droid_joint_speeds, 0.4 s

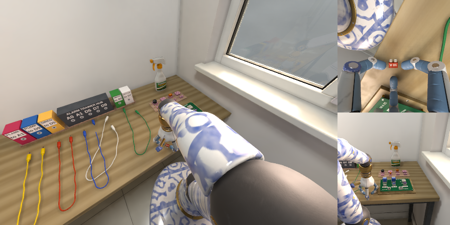R joints 21 -19 29 140 11 57 -20, 287 56 868, 1 1 -100, 94 35 1, 36, tips 0 -26 133, 23 13 133, -23 13 132. Torso joints 373. Camera 17 129 1398, 66 -19 -73, -27 -96 0

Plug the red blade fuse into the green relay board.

[0.00, 0.00, 0.00, 0.00, 0.00, -0.01, 0.00, 0.81, 0.000, 0.010, 0.000, -0.010, -0.005, 0.000, 0.008, -0.006, -0.001, 0.000]
